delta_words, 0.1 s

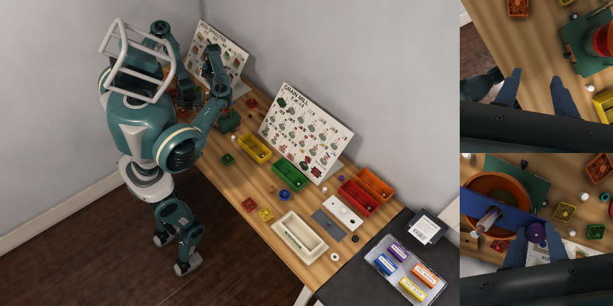R -77 1165 1309, 0 100 0, -96 0 27, 26. L -183 1173 1158, 0 95 31, 100 0 0, 43. Base. Camera 1371, 0 79 61, 100 0 0

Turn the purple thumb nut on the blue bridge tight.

R left 1 cw 27 close 26 L right 0 B500500500
